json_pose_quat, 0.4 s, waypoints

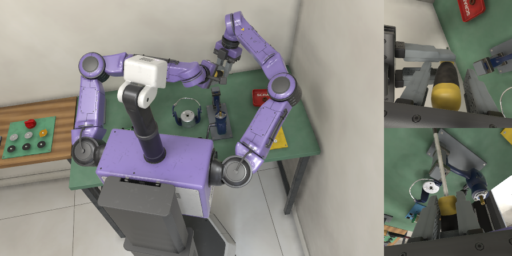R 523 -131 246, -28 22 -93, -46 -89 -7, 26. L 493 -117 266, 67 -30 -67, -59 33 -74, 50. Base. Camera -450 -303 1281, 55 19 -82, 19 -98 -9
{"right": {"position": [0.523, -0.131, 0.246], "rotation": [0.074, -0.957, 0.227, 0.165], "gripper": 0.026}, "left": {"position": [0.493, -0.117, 0.266], "rotation": [0.230, -0.473, 0.783, -0.331], "gripper": 0.050}, "base": [0.000, 0.000, 0.000]}

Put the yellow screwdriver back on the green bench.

{"right": {"position": [0.522, -0.130, 0.246], "rotation": [0.073, -0.957, 0.226, 0.164], "gripper": 0.017}, "left": {"position": [0.451, -0.097, 0.307], "rotation": [0.224, -0.480, 0.782, -0.328]}}
